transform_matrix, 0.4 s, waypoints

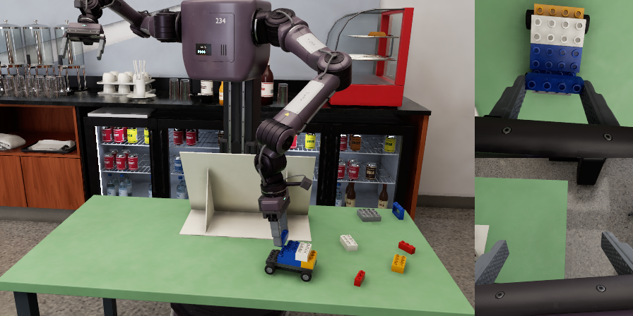R 345 -394 545, 60 28 -75, 46 -89 4, 110. L 454 384 99, -2 17 -98, 99 10 0, 62. Base. Camera 1428 721 633, -86 -42 -29, -44 90 1
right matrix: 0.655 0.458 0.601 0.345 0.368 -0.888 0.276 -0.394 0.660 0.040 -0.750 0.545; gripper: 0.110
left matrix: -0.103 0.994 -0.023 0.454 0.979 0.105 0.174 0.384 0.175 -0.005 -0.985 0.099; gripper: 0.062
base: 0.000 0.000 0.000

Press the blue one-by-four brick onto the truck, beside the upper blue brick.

right matrix: 0.655 0.458 0.601 0.345 0.368 -0.888 0.275 -0.394 0.660 0.041 -0.750 0.545
left matrix: -0.117 0.993 -0.025 0.454 0.977 0.119 0.178 0.386 0.180 -0.004 -0.984 0.080; gripper: 0.052
